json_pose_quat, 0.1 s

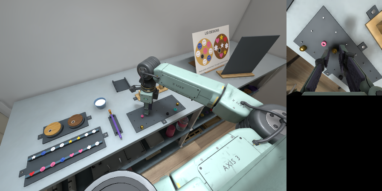R 556 -233 43, 0 0 -100, 74 -67 0, 24. Base. Head -28 45. Camera 228 -38 524, 63 -33 -71, -46 -89 0
{"arm": {"position": [0.556, -0.233, 0.043], "rotation": [0.002, 0.915, 0.404, 0.001], "gripper": 0.024}, "base": [0.000, 0.000, 0.000], "head": [-0.482, 0.786]}

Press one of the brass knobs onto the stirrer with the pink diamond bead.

{"arm": {"position": [0.556, -0.233, 0.040], "rotation": [0.001, 0.915, 0.404, 0.002]}}
